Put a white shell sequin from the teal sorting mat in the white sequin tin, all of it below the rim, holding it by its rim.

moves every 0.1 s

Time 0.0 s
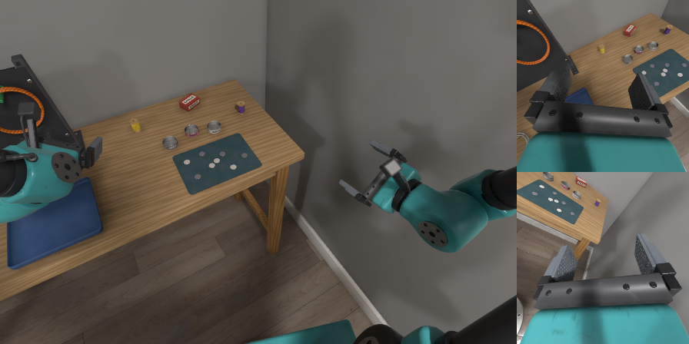C550 R553617353449520584558436550094 L399607364496532595595530494094

R500500500500500500494
R499504506497500500500
R497511515493500501489
R493519524489500502500
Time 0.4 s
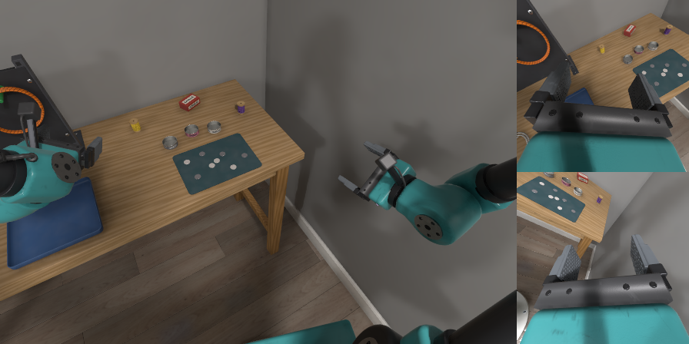C550 R552620357449525582559440555082 L399607364496532595595530494094

R490524532485501502494
R487526535483502502500
R484527535482503502494
R482525533482503501500
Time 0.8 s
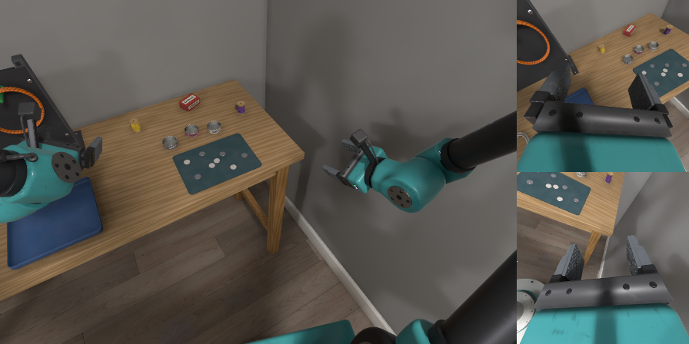C550 R546632372450543575562458566070 L399607364496532595595530494094

R479524533483504500494
R476524531483505500500
R473523530483506500493
R471521527484506500500
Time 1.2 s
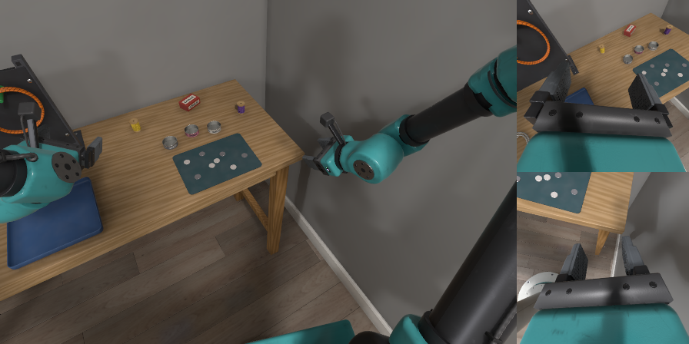C550 R535642386455561565568476570057 L399607364496532595595530494094

R468521525484507499494
R465519522484507498500
R463518520484508498494
R460517517484509498500
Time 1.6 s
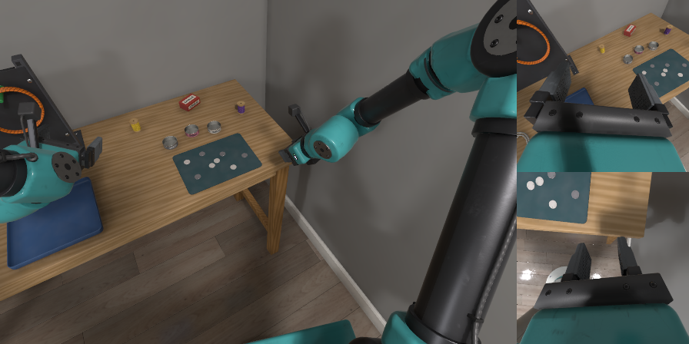C550 R519651395463576553575491565044 L399608364496532595595530494094

R459515513486509497494
R456514511486509496500
R455513507487510495494
R453512503487510495500
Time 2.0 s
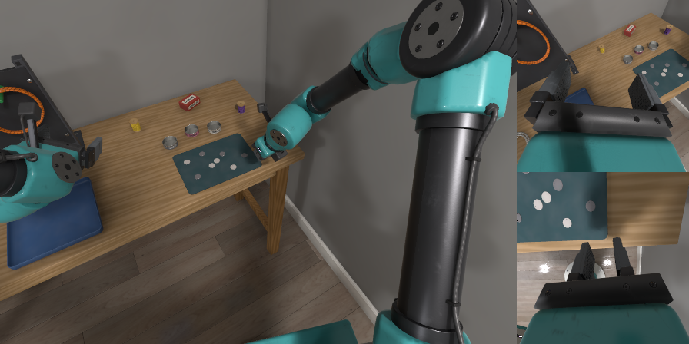C550 R500657399474588540584500555032 L399607364496532595595530494094

R452510500488510495500
R458508497490509495500
R465505495493508495500
R476503496495506496500
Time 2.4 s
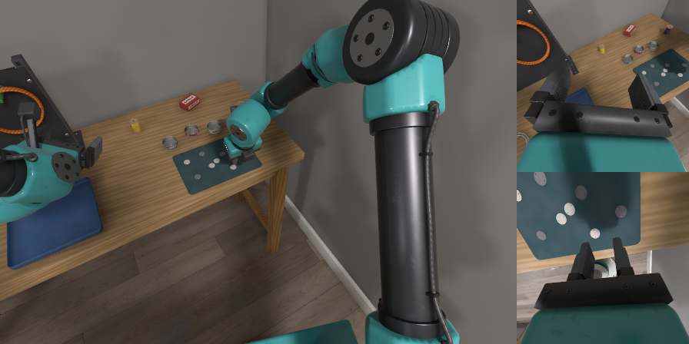C550 R483660398485594530590500543032 L399608364496532595595530494094

R486502497497503498500
R494501499
hold
R500500500500500500500
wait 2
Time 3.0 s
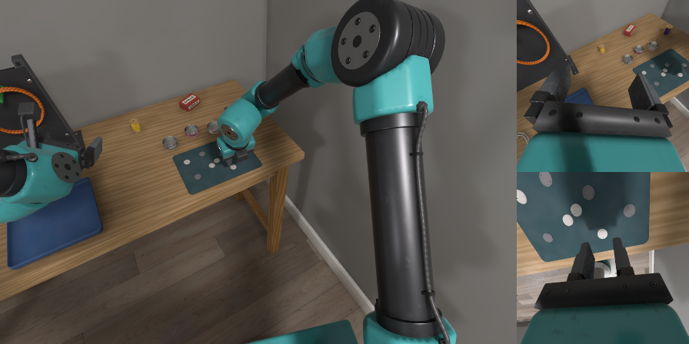C550 R480660398487595528591500542032 L399607364496532595595530494094

R495509509
R490518517
R491524516
R495522511
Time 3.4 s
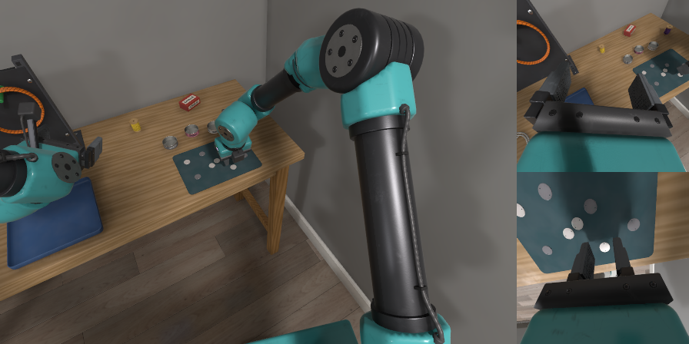C550 R478667403487595528591500542032 L399607364496532595595530494094

R498516506
R499507502
hold
hold
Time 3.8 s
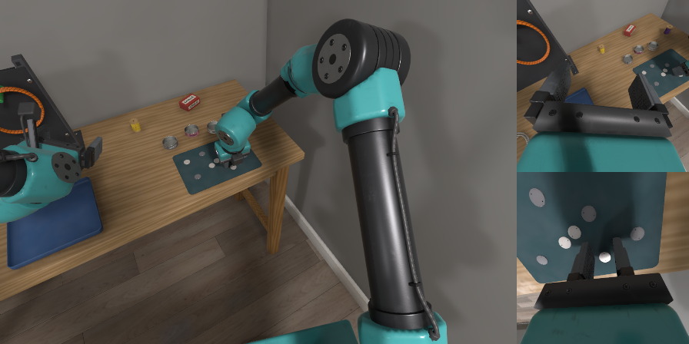C550 R477671404487595529591500542032 L399607364496532595595530494094

R500500500
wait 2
R500502500500500500497
R500503499500500500496
R501503499
R501503500
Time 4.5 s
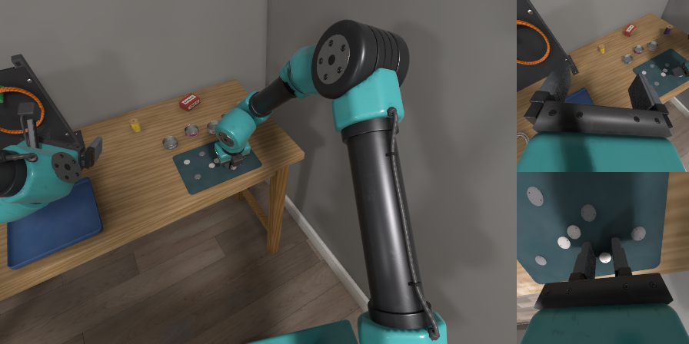C550 R477672404487595529591500542028 L399607364496532595595530494094

hold
hold
R499501500500500500497
hold
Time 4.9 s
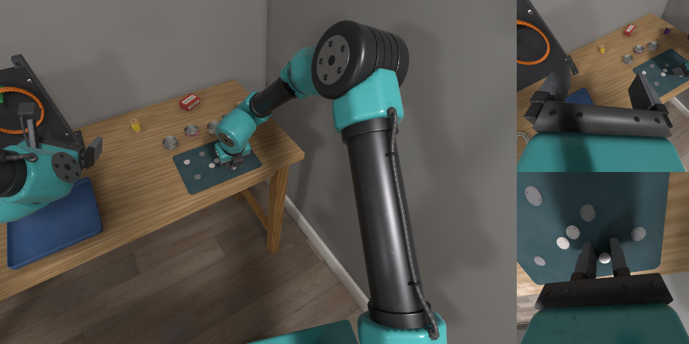C550 R477672404487595528591500542025 L399607364496532595595530494094

R500501500500500500497
hold
R500501500500500500497
hold
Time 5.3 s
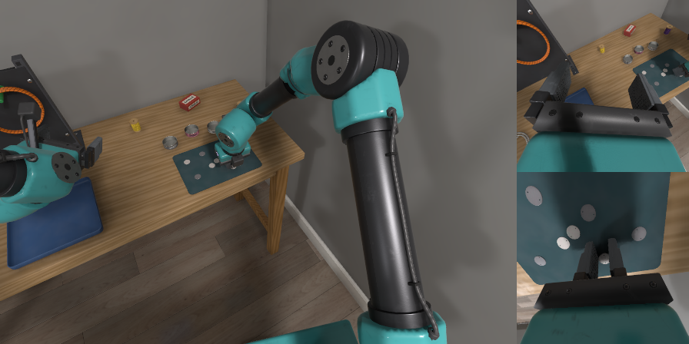C550 R477672404487595528591500542020 L399607364496532595595530494094

R500501500500500500497
hold
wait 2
R500494501
R499486503
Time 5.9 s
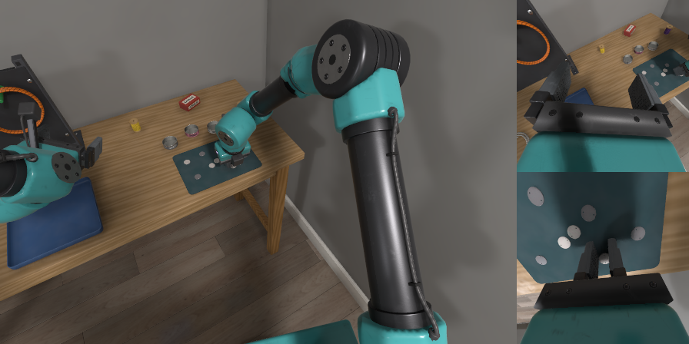C550 R477670404487595528591500542019 L399607364496532595595530494094

R496475509501500500500
R493469517502500501500
R488469530503501502500
R484476541504501502500
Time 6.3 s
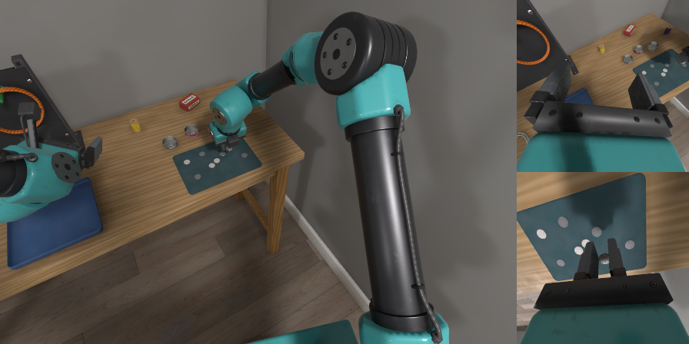C550 R473658414486594531591500541019 L399607364496532595595530494094

R480488547504500502500
R480498549505500502500
R481506546504500501500
R485508538504500501500
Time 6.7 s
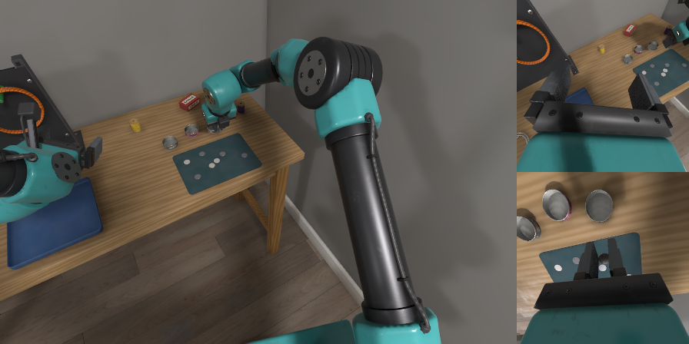C550 R465657434484592536591500541019 L399607364496532595595530494094

R489508528
R493506519502500501500
R496504510
hold
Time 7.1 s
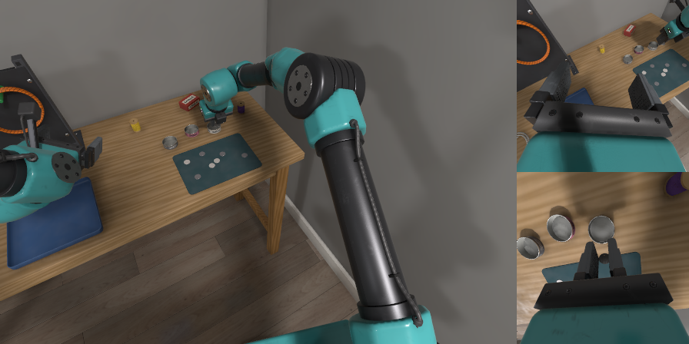C550 R462660441483591538591500541019 L399607364496532595595530494094

R500500501
R500500501501501500500
hold
hold
hold
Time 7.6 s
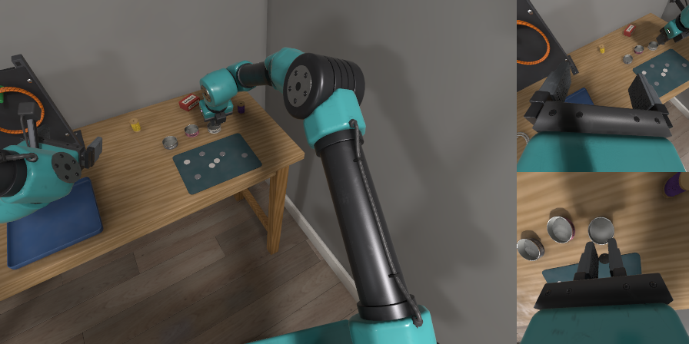C550 R462660441483590539591500540019 L399607364496532595595530494094

R495504508
R491508516
R490513518
R492514517
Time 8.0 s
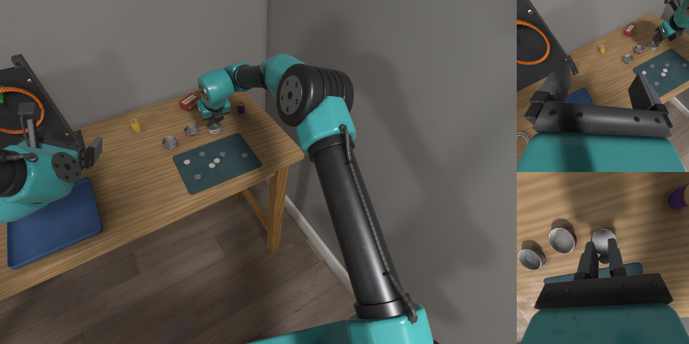C550 R459662447483590539591500541019 L399607364496532595595530494094

R495515511
R498513506
R499509502
R499507500
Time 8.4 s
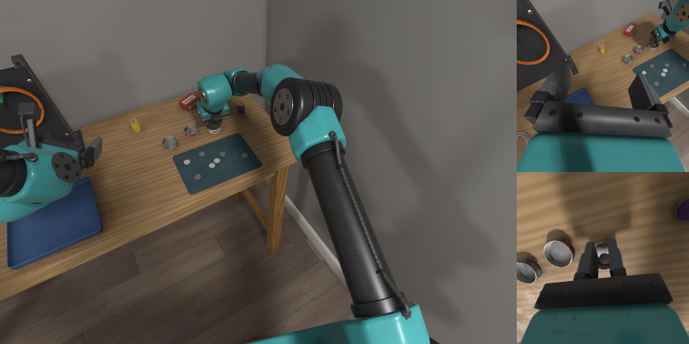C550 R458668450483590539591500541019 L399607364496532595595530494094

hold
hold
hold
R500500500500500500504
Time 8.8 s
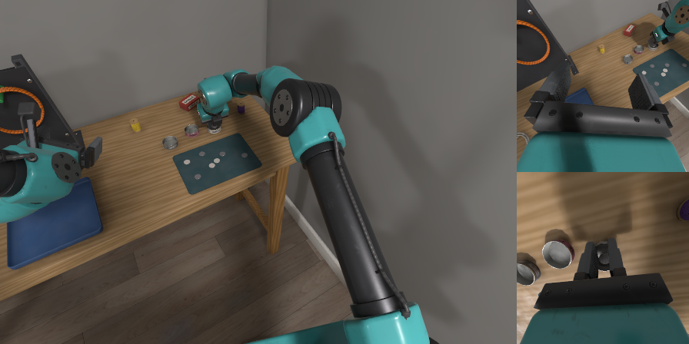C550 R458669450483590539591500541019 L399607364496532595595530494094

hold
hold
hold
hold
hold
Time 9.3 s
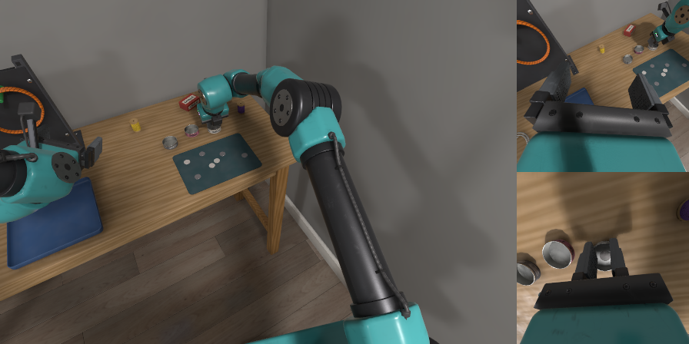C550 R458669450483590539591500540023 L399607364496532595595530494094

R500491500
R501481499500500500520
R503469495
R505462489500500500540
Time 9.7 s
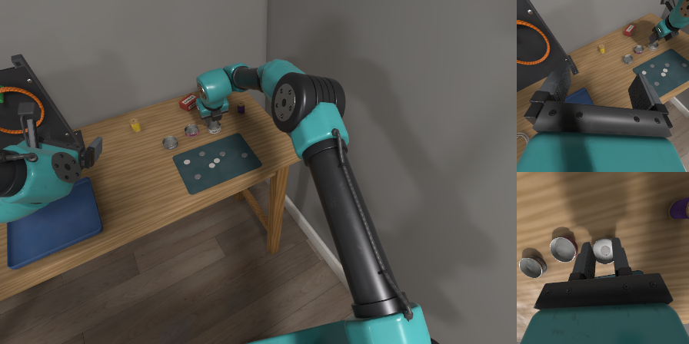C550 R458662449483590539591500541034 L399608364496532595595530494094

R508458482500500500535
R511461476499500500540
R511468475499500500540
R510476477500499500533
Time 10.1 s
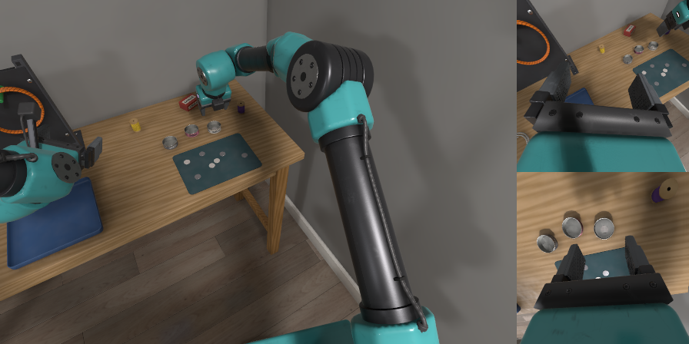C550 R462645440483590539591500540070 L399607364496532595595530494094

R506487487
hold
R500501499
hold
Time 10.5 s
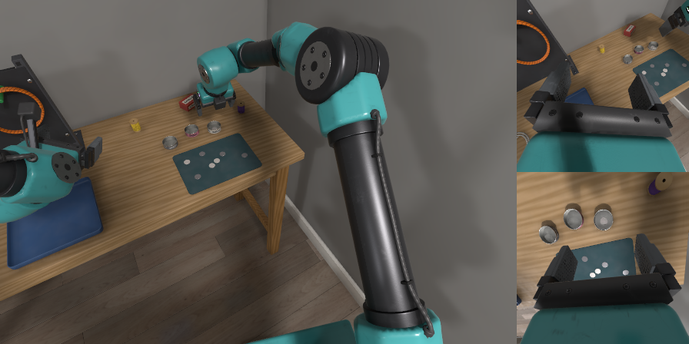C550 R464641436483590539591500541094 L399607364496532595595530494094

hold
hold
hold
hold
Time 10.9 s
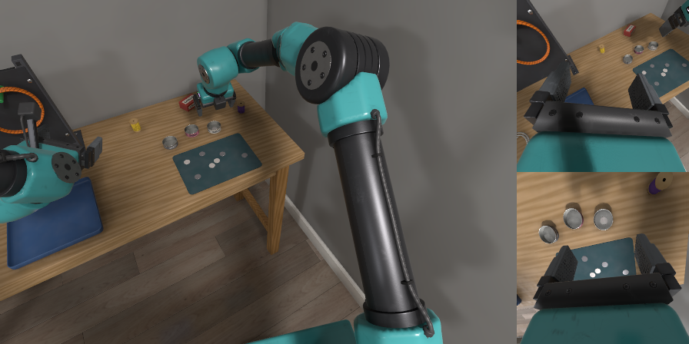C550 R464641436483590539591500541094 L399607364496532595595530494094

hold
hold
hold
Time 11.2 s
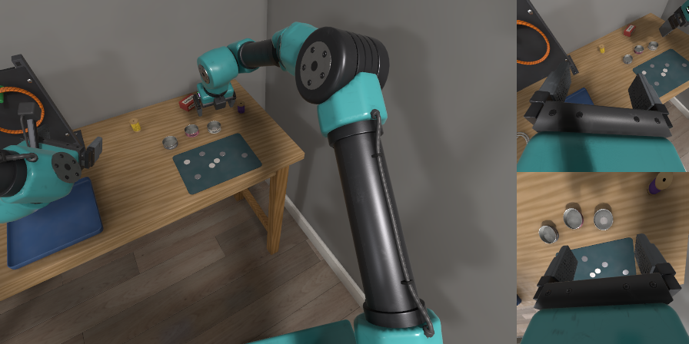C550 R464641436483590539591500541094 L399607364496532595595530494094

hold
hold
hold
hold
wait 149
done
